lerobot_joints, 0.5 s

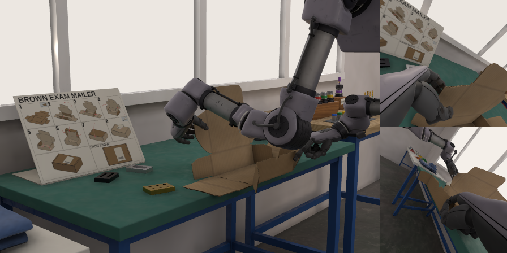R joints -36 5 125 54 -55 -65, 266 -139 829, 23 28 -93, 60 72 36, 0, tips 33 78 94, 26 110 122, 5 40 64, -11 38 58, -27 36 55. L joints 5 15 104 65 -67 30, 508 159 962, -9 -90 -42, -98 1 19, 35, tips 15 -22 124, 23 -72 125, 5 -72 125, -13 -72 122, -33 -73 109. Torso joints 529. Base. Camera -491 1353 1221, 65 -75 -16, -76 -65 0
{"right_j1.pos": -36.1, "right_j2.pos": 4.7, "right_j3.pos": 125.4, "right_j4.pos": 54.2, "right_j5.pos": -54.8, "right_j6.pos": -64.8, "right_grip.pos": 0, "right_thumb_x.pos": 32.7, "right_thumb_y.pos": 78.1, "right_thumb_z.pos": 94.2, "right_index_x.pos": 26.5, "right_index_y.pos": 110.3, "right_index_z.pos": 121.6, "right_middle_x.pos": 5.0, "right_middle_y.pos": 40.3, "right_middle_z.pos": 63.9, "right_ring_x.pos": -11.3, "right_ring_y.pos": 37.9, "right_ring_z.pos": 58.4, "right_little_x.pos": -26.8, "right_little_y.pos": 35.9, "right_little_z.pos": 54.5, "left_j1.pos": 5.3, "left_j2.pos": 15.5, "left_j3.pos": 103.8, "left_j4.pos": 65.4, "left_j5.pos": -66.7, "left_j6.pos": 30.4, "left_grip.pos": 37, "left_thumb_x.pos": 15.0, "left_thumb_y.pos": -21.6, "left_thumb_z.pos": 124.2, "left_index_x.pos": 22.7, "left_index_y.pos": -71.5, "left_index_z.pos": 125.2, "left_middle_x.pos": 5.0, "left_middle_y.pos": -72.3, "left_middle_z.pos": 125.1, "left_ring_x.pos": -13.0, "left_ring_y.pos": -71.8, "left_ring_z.pos": 121.8, "left_little_x.pos": -33.5, "left_little_y.pos": -72.8, "left_little_z.pos": 109.2, "t1.pos": 529.0, "forward.pos": 0.0, "left.pos": 0.0, "turn_left.pos": 0.0}

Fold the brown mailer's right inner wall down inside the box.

{"right_j1.pos": -36.1, "right_j2.pos": 4.7, "right_j3.pos": 125.4, "right_j4.pos": 54.2, "right_j5.pos": -54.8, "right_j6.pos": -64.8, "right_grip.pos": 0, "right_thumb_x.pos": 32.4, "right_thumb_y.pos": 78.7, "right_thumb_z.pos": 95.2, "right_index_x.pos": 26.5, "right_index_y.pos": 110.6, "right_index_z.pos": 121.0, "right_middle_x.pos": 5.0, "right_middle_y.pos": 40.3, "right_middle_z.pos": 63.5, "right_ring_x.pos": -11.1, "right_ring_y.pos": 37.9, "right_ring_z.pos": 58.3, "right_little_x.pos": -26.7, "right_little_y.pos": 36.0, "right_little_z.pos": 54.5, "left_j1.pos": 5.3, "left_j2.pos": 15.6, "left_j3.pos": 103.7, "left_j4.pos": 65.5, "left_j5.pos": -66.7, "left_j6.pos": 30.4, "left_grip.pos": 21, "left_thumb_x.pos": 15.2, "left_thumb_y.pos": -28.8, "left_thumb_z.pos": 124.2, "left_index_x.pos": 22.3, "left_index_y.pos": -63.7, "left_index_z.pos": 125.2, "left_middle_x.pos": 5.0, "left_middle_y.pos": -62.4, "left_middle_z.pos": 125.1, "left_ring_x.pos": -12.5, "left_ring_y.pos": -61.9, "left_ring_z.pos": 121.7, "left_little_x.pos": -31.4, "left_little_y.pos": -62.9, "left_little_z.pos": 109.3, "t1.pos": 529.0, "forward.pos": -0.1, "left.pos": 0.1, "turn_left.pos": 0.0}
